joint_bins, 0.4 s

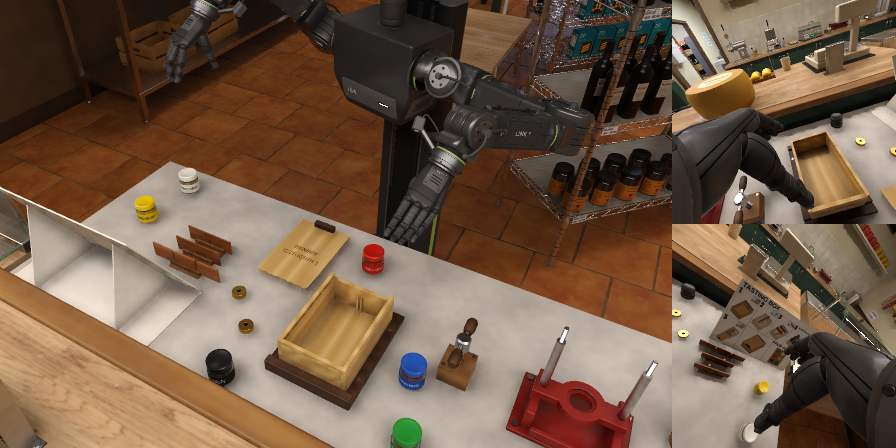R joints 144 33 -121 95 -77 68 -125, 546 -134 1188, 0 0 -100, 100 0 0, 81, tips 13 -10 103, 18 89 104, 3 90 105, -11 90 102, -24 88 86. L joints 28 90 -10 106 83 -62 52, 507 432 1082, 24 -37 -90, -90 -44 -6, 81, tips 13 10 103, 18 -89 104, 3 -90 105, -11 -90 102, -24 -88 86. Torso joints 672. Base. Camera 1130 909 1712, -54 -55 -64, -72 70 1

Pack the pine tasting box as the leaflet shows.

129 128 128 128 129 129 127 255 128 128 128 128 128 128 128 128 128 128 128 128 128 128 128 224 70 9 117 87 121 150 255 128 128 128 128 128 128 128 128 128 128 128 128 128 128 128 126 128 128 128
